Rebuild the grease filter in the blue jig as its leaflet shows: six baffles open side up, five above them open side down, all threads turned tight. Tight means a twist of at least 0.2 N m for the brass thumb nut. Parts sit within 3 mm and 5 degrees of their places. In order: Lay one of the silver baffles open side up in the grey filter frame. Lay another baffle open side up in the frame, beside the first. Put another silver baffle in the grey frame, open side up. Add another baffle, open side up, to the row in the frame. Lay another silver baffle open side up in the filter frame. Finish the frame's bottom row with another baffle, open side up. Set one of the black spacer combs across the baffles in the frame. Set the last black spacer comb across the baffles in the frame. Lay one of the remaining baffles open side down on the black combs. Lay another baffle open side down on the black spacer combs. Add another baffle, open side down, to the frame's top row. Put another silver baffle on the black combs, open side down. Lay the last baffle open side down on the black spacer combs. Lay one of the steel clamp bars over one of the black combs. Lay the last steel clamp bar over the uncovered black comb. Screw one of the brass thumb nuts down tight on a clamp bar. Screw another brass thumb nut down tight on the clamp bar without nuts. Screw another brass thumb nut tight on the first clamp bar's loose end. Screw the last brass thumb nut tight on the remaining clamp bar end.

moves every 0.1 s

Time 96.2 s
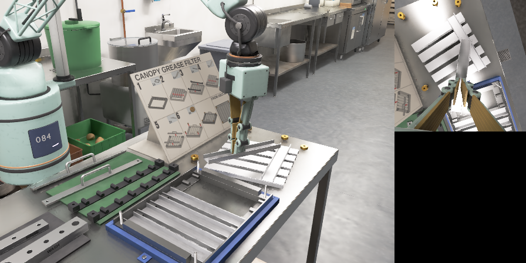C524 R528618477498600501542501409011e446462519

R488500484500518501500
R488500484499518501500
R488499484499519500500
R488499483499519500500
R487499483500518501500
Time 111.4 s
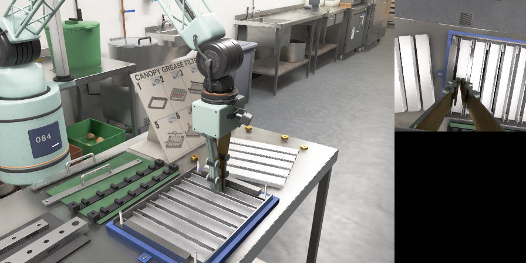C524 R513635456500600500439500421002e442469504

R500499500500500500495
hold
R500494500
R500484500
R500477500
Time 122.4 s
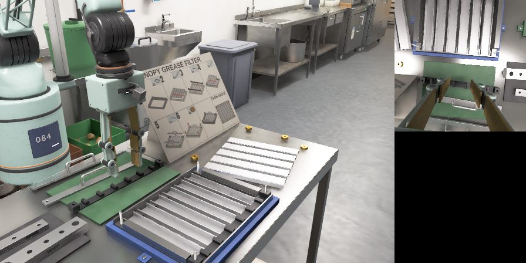C524 R450622460502600499435500424067e405437506

R486520509
R494516504
R499508501
R500503500
hold
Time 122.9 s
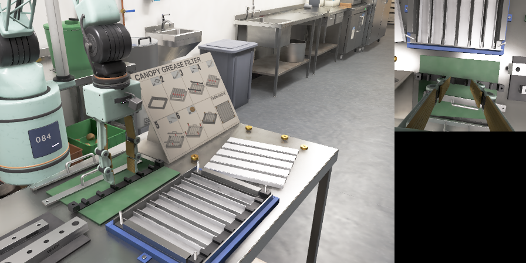C524 R447627462500600500435500424067e407440504

hold
hold
hold
R500509500
R500516500
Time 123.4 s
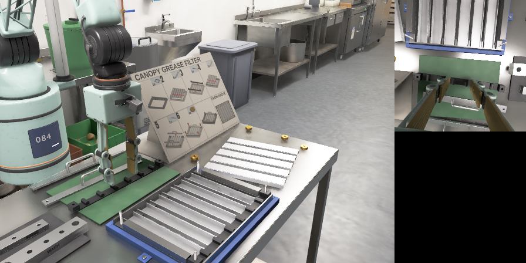C524 R447629462500600500435500424067e407441503

R500518499
R500512500
R500505500
hold
hold
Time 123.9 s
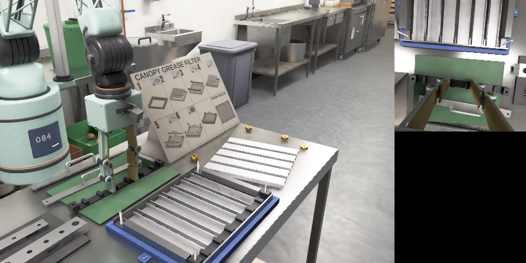C524 R447634462500600500435500424067e410444500

hold
R500501500500500500481
hold
R500500500
hold
hold
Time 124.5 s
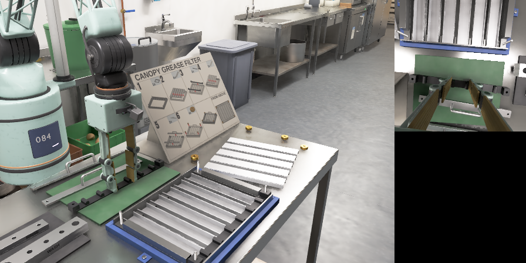C524 R447634462500600500435500424056e410444500

hold
hold
R500498500
R500495500
R500486500
R501475499
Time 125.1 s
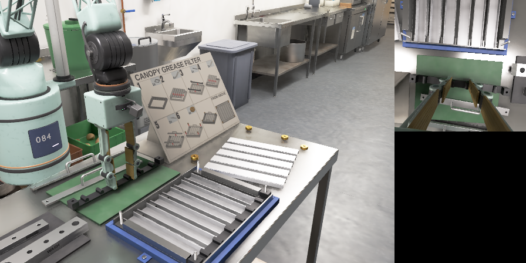C524 R447630462500600500435500424056e409442501

R506463497500499500500
R514458493500498501500
R530469486501498501500
R543486479501498501500
R551499475501497501500
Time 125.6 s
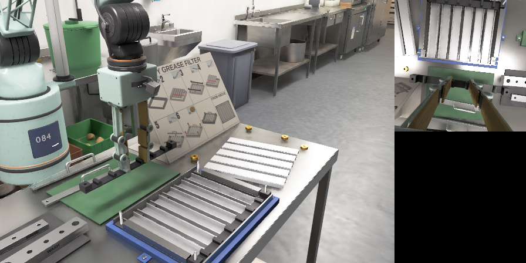C524 R461615455498600501437500422056e407438507

R550501476500497500500
R543505479498498498500
R535511483498499497500
R522513489
R510512494
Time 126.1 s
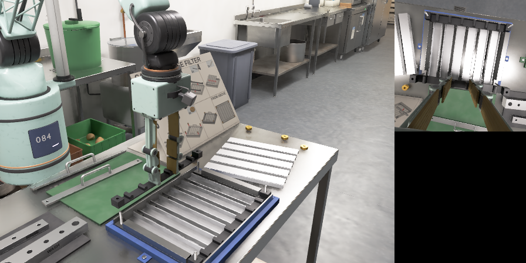C524 R479619446498600501439500421056e419449501

R502508499
R500503500
hold
hold
hold
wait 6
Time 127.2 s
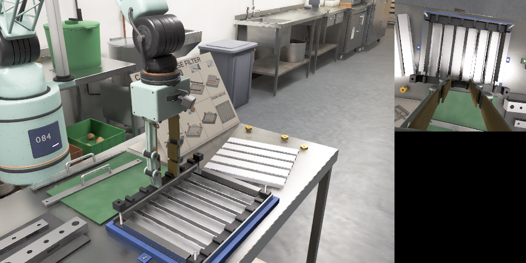C524 R479620446500600500439500421056e419450501

R500503500
R501506500
R501508499
R500509500
R499514500
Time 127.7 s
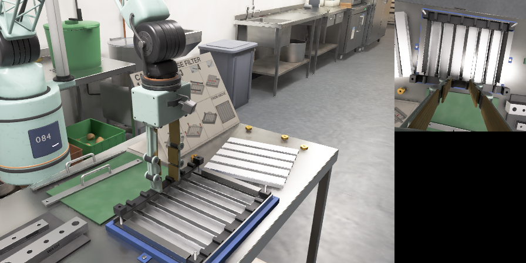C524 R479624446500600500439500421056e420452499

R500520500
R500519500
R500512500
R500505500
hold
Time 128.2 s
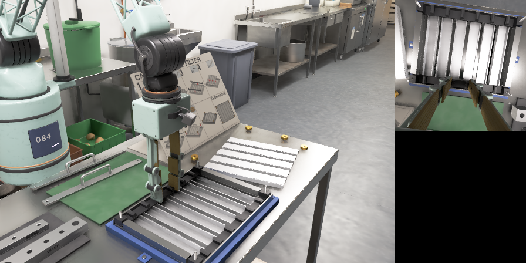C524 R479631446500600500439500421056e423456497

hold
R500501500500500500511
hold
hold
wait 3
R500499500
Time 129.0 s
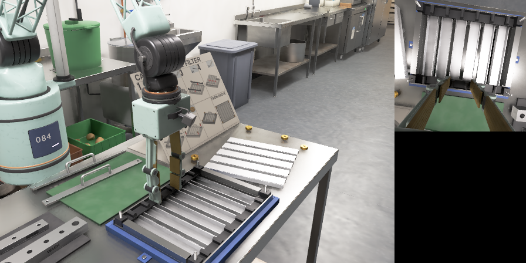C524 R479631446500600500439500421067e423456497

R500492500
R500485500
R500483500
R500488500
R500494500
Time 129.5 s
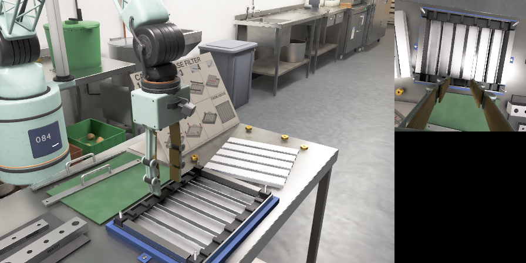C524 R479625446500600500439500421067e421452499

hold
hold
hold
R508492505500500500472
R518484512500499500500
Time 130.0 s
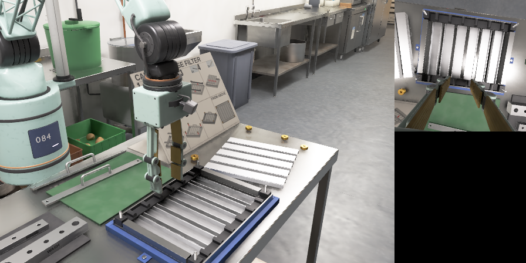C524 R481623447500600500439500421067e421452500

R532485521500497500500
R542493528500496500500
R548499531500494500500
R549499533500493500500
R549500532500493500500
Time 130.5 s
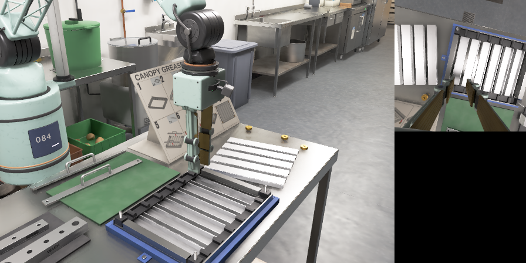C524 R503619462499600499447499415039e431454510

R549501531501493499500
R548501531501493498500
R546504530501494498500
R539511526500495499500
R529518519500496499500
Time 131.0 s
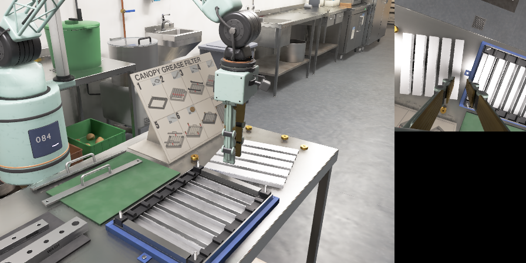C524 R526622477498600499457498410039e445462519

R517520511
R506516504
R501508500
hold
hold
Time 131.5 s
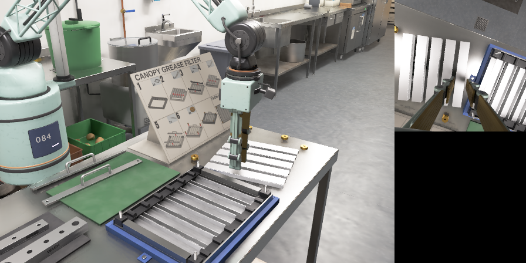C524 R529628478499600500457499410039e450467519

hold
hold
R500509500
R501517500
R501519499
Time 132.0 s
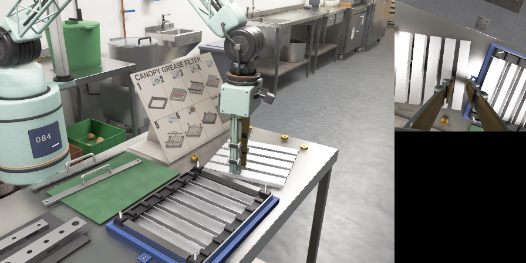C524 R529632478499600500457500410039e451468519

R500512500
R500504500
R500502500
R500500500
hold
R500500500500500499487
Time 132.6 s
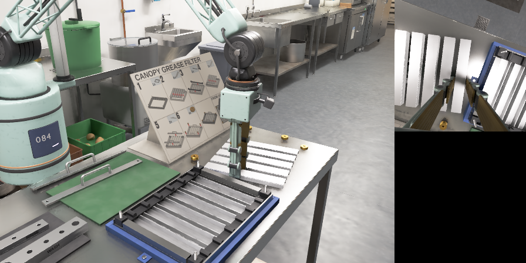C524 R529634478499600500457500410039e452470518

R500500500
hold
hold
hold
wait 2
R500498500500500500490
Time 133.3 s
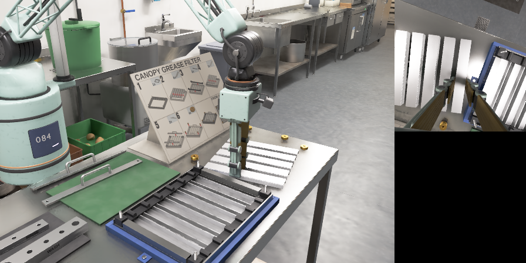C524 R529634478500600500457500410033e451470518

R500495500
R500485500
R499475499
R495463493
R488460484501501501500
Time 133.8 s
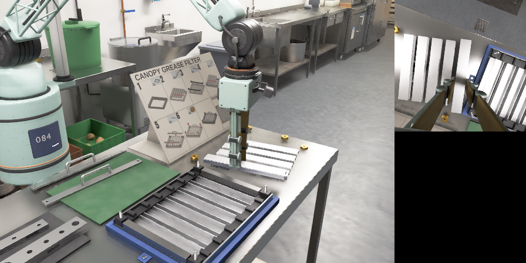C524 R528625477501600499457500410033e447464519

R479469472501503502500
R472485462501504502500
R468497457501505501500
R466500455500505501500
R466500455500505501500
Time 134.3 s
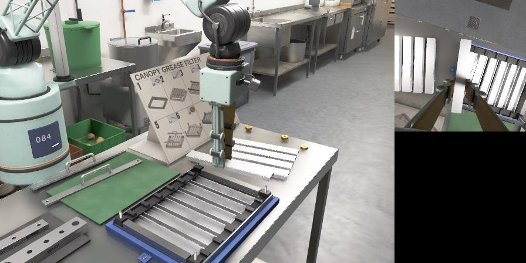C524 R514616459500600501451501413033e437459509

R467500456499505502500
R467500456499505502500
R467500456499505502500
R467500456500504502500
R467500457500504501500
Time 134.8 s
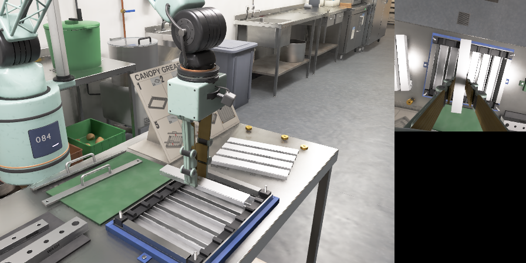C524 R497616436498600502444501417033e428460496

R467501457499505501500
R468503458499505501500
R474509465
R481516475499501501500
R490518486
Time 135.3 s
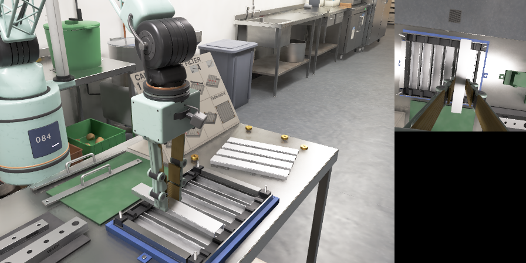C524 R482620417497600504439501421033e420465484

R496514494
R499507499
hold
hold
hold
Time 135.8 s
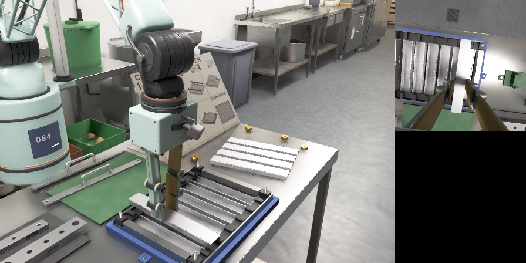C524 R481624415497600502439500421033e421466482

hold
R500504500
R501508500
R502509499
R502507499
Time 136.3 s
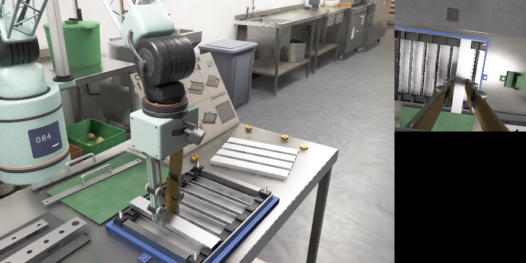C524 R482626415496600502439500421033e422468481

R501505499498500498500
R500505500498500497500
R498503501498500497500
R499503500
hold
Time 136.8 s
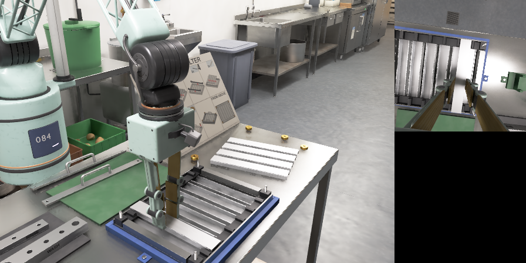C524 R481629415500600500439500421033e421467482

hold
hold
R500500500500500500510
R500500500500500500503
R501498501
R503487504
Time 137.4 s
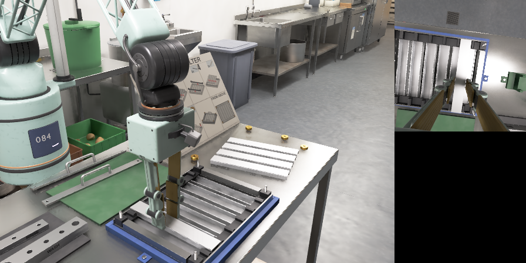C524 R482628415500600500439500421036e421467482

R507477510
R516475523500499500500
R526484537
R532493545500497501500
R533497547500496501500
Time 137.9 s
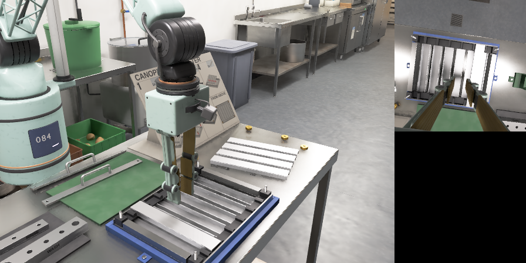C524 R491619429500600499441499420036e425460492

R533500547501495500500
R533501547501495500500
R532500546501495500500
R532500546501496499500
R533501546501496499500
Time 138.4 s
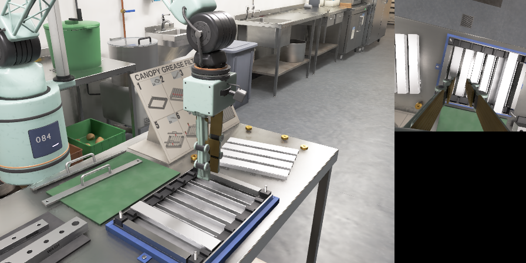C524 R508619453499600499448498415036e435459507

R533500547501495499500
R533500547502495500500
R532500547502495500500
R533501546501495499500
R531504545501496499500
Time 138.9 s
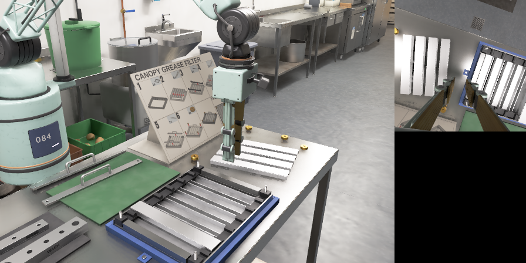C524 R526620477499600499455499411036e445461520

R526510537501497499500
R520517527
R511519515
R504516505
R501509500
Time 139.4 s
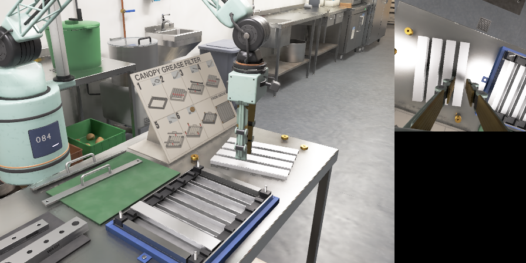C524 R535627489499600499457499409036e453466526

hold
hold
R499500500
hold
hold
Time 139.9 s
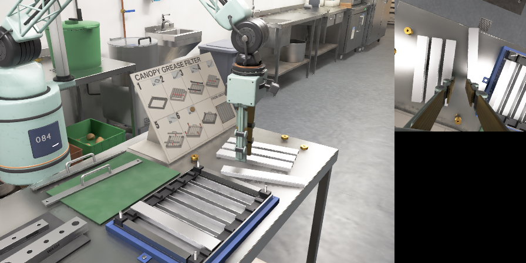C524 R534628489500600500458500409036e452466526

hold
hold
R506500490500498500500
R512500479500495500500
R516500471501493500500
